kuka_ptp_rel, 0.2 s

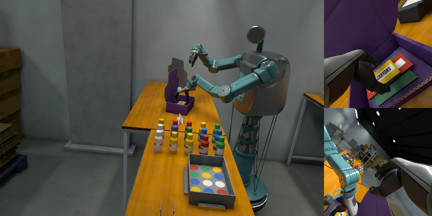R joints 61 40 -30 104 99 -63 -24, 497 -102 353, 19 54 -82, 27 77 57, 34, tips 15 22 124, 21 71 125, 4 71 125. L joints 56 2 -59 75 21 -73 39, 557 -42 62, 0 0 -100, -95 32 0, 71, tips 15 -4 125, 21 -90 125, 4 -90 125. Torso joints 376. Base. Camera 700 1770 658, 0 -94 -34, -100 -2 6

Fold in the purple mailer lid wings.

R: GRIP(34.0)
L: PTP_REL {A1 1.70, A2 0.86, A3 1.65, A4 5.56, A5 1.44, A6 -6.08, A7 0.25}
L: GRIP(72.0)
